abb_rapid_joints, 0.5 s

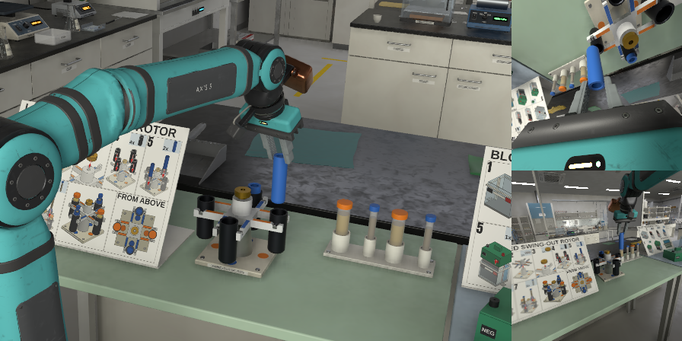R joints 36 -12 103 0 61 -1, 528 -341 1063, 37 -27 -89, 57 82 -1, 28. Camera -808 -219 1570, 92 -5 -38, -3 -100 6
MoveAbsJ [36.2,-11.7,103.2,0.2,60.9,-1.3], vmax, fine, tool0;
g_MoveTo 27.8;

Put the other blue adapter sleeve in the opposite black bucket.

MoveAbsJ [27.1,-18.5,111.4,-3.9,59.8,8.0], vmax, fine, tool0;
g_MoveTo 21.8;
